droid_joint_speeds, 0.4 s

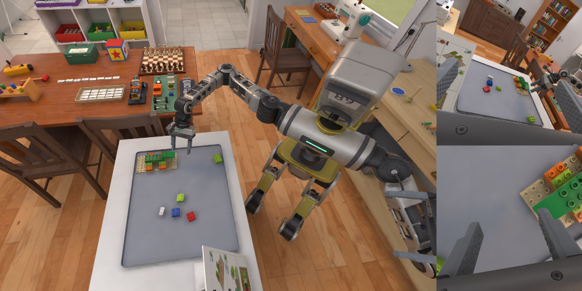R joints 91 112 -92 115 -83 66 -20, 327 -479 113, 39 15 -91, 37 -93 0, 63. L joints 37 48 27 131 -68 78 20, 329 213 431, 49 -87 -7, -81 -49 32, 110. Torso joints 354. Base. Camera 676 -11 869, -49 -36 -79, -61 79 2

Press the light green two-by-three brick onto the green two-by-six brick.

[-0.02, -0.02, 0.03, 0.00, 0.21, 0.22, -0.68, 0.42, 0.00, 0.00, 0.00, 0.00, 0.00, 0.00, 0.00, 0.00, 0.000, 0.000, 0.000, 0.000]
